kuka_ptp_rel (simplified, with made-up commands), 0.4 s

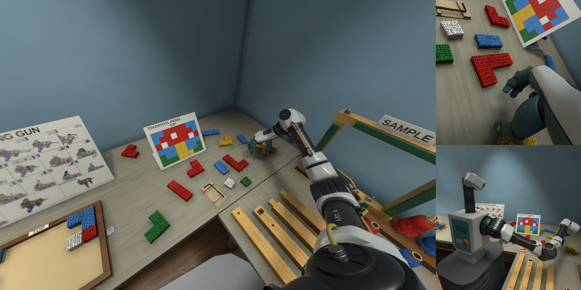R joints 32 53 80 83 -91 -58, 488 -475 73, 0 1 -100, 57 82 0, 49, tips 15 15 124, 24 79 126, 6 78 126, -10 40 66, -22 39 60. Torso joints 258. Base. Head -26 38. Camera 123 -43 600, 64 -34 -69, -43 -90 4

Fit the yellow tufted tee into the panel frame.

PTP_REL {A1 8.43, A2 -1.96, A3 -16.38, A4 -7.56, A5 2.34, A6 -3.88}
GRIP(48.7)
